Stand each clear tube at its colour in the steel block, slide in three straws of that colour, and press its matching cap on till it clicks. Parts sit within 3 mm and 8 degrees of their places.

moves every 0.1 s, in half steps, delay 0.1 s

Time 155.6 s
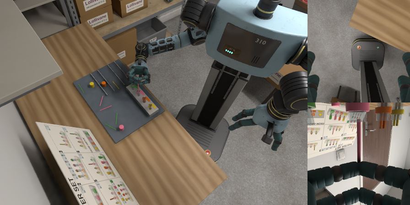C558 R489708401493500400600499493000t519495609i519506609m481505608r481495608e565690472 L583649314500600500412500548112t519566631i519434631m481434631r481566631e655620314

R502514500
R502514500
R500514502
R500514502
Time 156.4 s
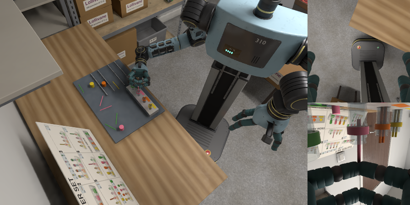C558 R489713401493500400600499493000t519495609i519506609m481505608r481495608e564691470 L583649314500600500412500548112t519566631i519434631m481434631r481566631e655620314

R500512502
R500512502
hold
hold
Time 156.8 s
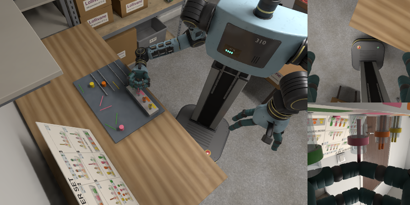C558 R489716401493500400600499493000t519495609i519505609m481505608r481495608e564692470 L583649314500600500412500548112t519566631i519434631m481434631r481566631e655620314

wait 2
Rt500507494i500488489m500490491r500510491
Rt500502499i500497498m500497498r500503498
Rt500498500i500502500m500502500r500498500
Rt500496500i500504500m500504500r500496500
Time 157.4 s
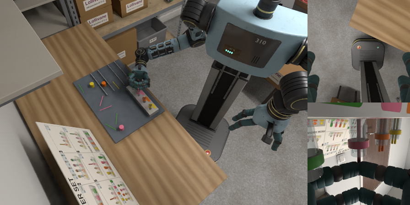C558 R489716401493500400600499493000t519495609i519506609m481506609r481494609e564692470 L583649314500600500412500548112t519566631i519434631m481434631r481566631e655620314

Rt500492500i500507500m500506500r500494500
Rt500491500i500509500m500508500r500492500
hold
hold
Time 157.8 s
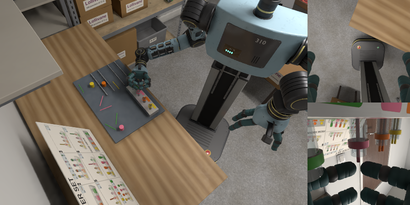C558 R489716401493500400600499493009t519487609i519513609m481512609r481488609e564692470 L583649314500600500412500548112t519566631i519434631m481434631r481566631e655620314

hold
Rm500501500r500499500
R502498500
R502490500
R502482502
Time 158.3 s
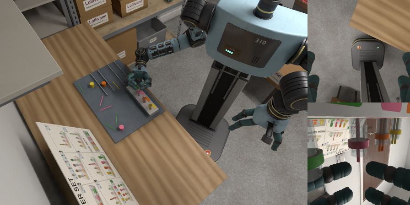C558 R489715401493500400600499493014t519485609i519516609m481515609r481485609e564692470 L583649314500600500412500548112t519566631i519434631m481434631r481566631e655620314

R502480502
R500486502
R500492502
R500496502
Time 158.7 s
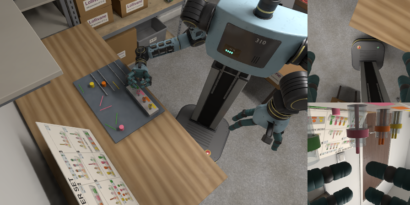C558 R489713401493500400600499493014t519485609i519516609m481515609r481485609e564691471 L583649314500600500412500548112t519566631i519434631m481434631r481566631e655620314

hold
hold
R502490502
R502484500500498502500
R498480498508498512500
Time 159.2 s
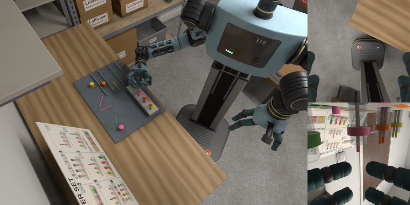C558 R489712401493500400600499493014t519485609i519516609m481515609r481485609e564691471 L583649314500600500412500548112t519566631i519434631m481434631r481566631e655620314

R492482494520498526500
R486486488537496544500
R480490482549492557500e474492526
R476494478555484565500e458490530
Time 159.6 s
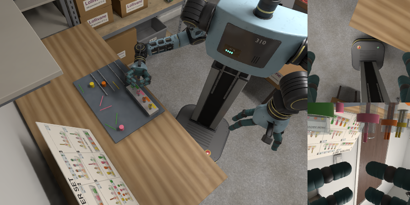C558 R487710399494513401599516496015t519485609i519516609m481515609r481485609e562690475 L583649314500600500412500548112t519566631i519434631m481434631r481566631e655620314

R472498478559480569500e442490533
R468502478559472567500
R466508480559468567500
R466512480559462563500
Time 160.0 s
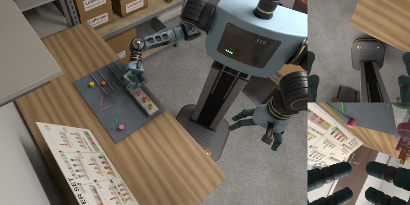C558 R482711396496543410584550520015t519485609i519516609m481515609r481485609e551688480 L583649314500600500412500548112t519566631i519434631m481434631r481566631e655620314

R464514482559458561500
R462514484559452555500
R462516488561448553500
R460520490559442547500
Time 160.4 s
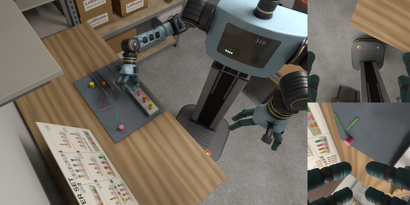C558 R476714393497570429554561558015t519485609i519516609m481515609r481485609e531683483 L583649314500600500412500548112t519566631i519434631m481434631r481566631e655620314

R460522490559438543500
R458524492558434537500
R458526494558432533500
R456528495558430527500
